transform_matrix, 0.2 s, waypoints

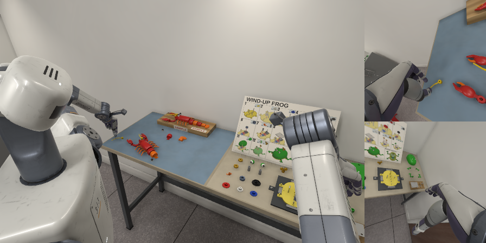R 633 -129 289, 0 0 -100, 100 0 0, 96, tips 15 -12 123, 21 106 124, 4 106 125, -13 107 122, -28 104 102. L 137 753 45, 1 -1 -100, -16 -99 1, 8, tips 15 -30 125, 15 -63 125, 6 -44 74, -10 -40 66, -21 -39 59. Base. Camera 228 -386 685, 24 85 -48, 96 -29 -3
right matrix: 0.000 1.000 0.000 0.633 1.000 0.000 0.000 -0.129 0.000 0.000 -1.000 0.289; gripper: 0.096; thumb: 0.015 -0.012 0.123; index: 0.021 0.106 0.124; middle: 0.004 0.106 0.125; ring: -0.013 0.107 0.122; little: -0.028 0.104 0.102
left matrix: 0.988 -0.155 0.007 0.137 -0.155 -0.988 -0.013 0.753 0.009 0.012 -1.000 0.045; gripper: 0.008; thumb: 0.015 -0.030 0.125; index: 0.015 -0.063 0.125; middle: 0.006 -0.044 0.074; ring: -0.010 -0.040 0.066; little: -0.021 -0.039 0.059
base: 0.000 0.000 0.000

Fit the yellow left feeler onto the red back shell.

right matrix: 0.000 1.000 0.000 0.633 1.000 0.000 0.001 -0.129 0.001 0.000 -1.000 0.289
left matrix: 0.991 -0.134 -0.001 0.140 -0.134 -0.991 -0.005 0.755 0.000 0.005 -1.000 0.034; thumb: 0.015 -0.032 0.125; index: 0.015 -0.064 0.126; middle: 0.006 -0.044 0.073; ring: -0.010 -0.040 0.065; little: -0.022 -0.039 0.059
